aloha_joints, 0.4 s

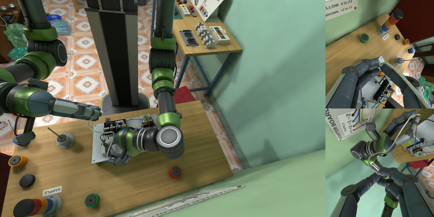R joints -1 15 110 86 -74 148, 542 10 449, -4 86 -51, -44 -48 -76, 0, tips 0 -7 145, 12 8 146, -12 0 144. L joints -2 24 78 72 -108 68, 601 26 254, 14 -59 -80, -58 -70 42, 0, tips 0 9 146, 12 -10 147, -12 -6 146. Torso joints 738. Base. Camera 733 119 801, -49 16 -86, 9 99 13
[-0.026, 0.416, 1.356, 1.264, -1.884, 1.192, 0.00, 0.000, 0.009, 0.146, 0.012, -0.010, 0.147, -0.012, -0.006, 0.146, -0.013, 0.261, 1.916, 1.498, -1.296, 2.577, 0.00, 0.000, -0.007, 0.145, 0.012, 0.008, 0.146, -0.012, 0.000, 0.144, 0.738, 0.000, 0.000, 0.000]

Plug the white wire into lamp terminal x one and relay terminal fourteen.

[-0.026, 0.416, 1.356, 1.264, -1.884, 1.192, 0.00, 0.000, -0.008, 0.136, 0.012, 0.006, 0.140, -0.012, 0.006, 0.140, -0.013, 0.261, 1.917, 1.498, -1.296, 2.577, 0.00, 0.000, 0.006, 0.139, 0.012, -0.011, 0.135, -0.012, -0.007, 0.140, 0.738, 0.000, 0.000, 0.000]
